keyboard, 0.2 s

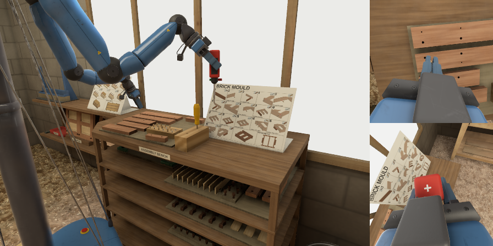R 129 70 991, 69 72 -10, -13 -1 -99, 46. L -315 363 1569, 32 91 27, 65 0 -76, 6. Base. Camera 455, -1 30 95, 100 3 0

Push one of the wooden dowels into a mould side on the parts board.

R> x10 L> a8 f16 w12 q1 x6
